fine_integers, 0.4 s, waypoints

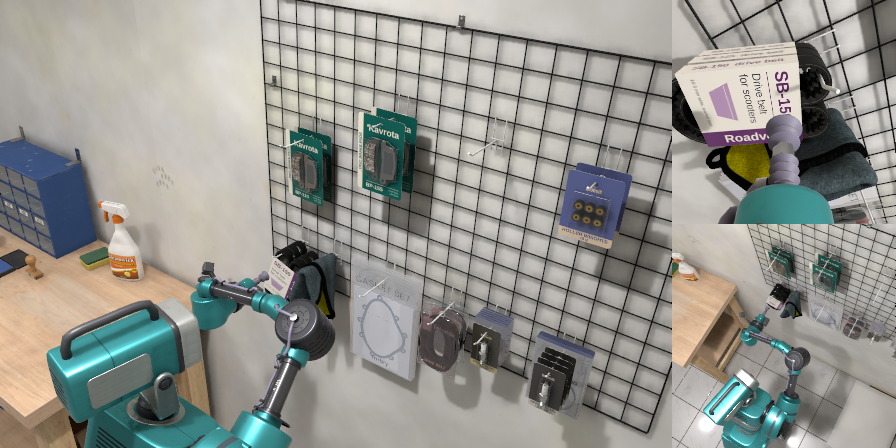R 488 127 1204, 100 2 -5, 5 -21 98, 40. Camera -406 -743 2042, 70 52 -49, 60 -80 0
48829,12698,120387,13949,11545,13473,4000

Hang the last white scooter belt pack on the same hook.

43013,12681,120419,13979,11531,13429,4000
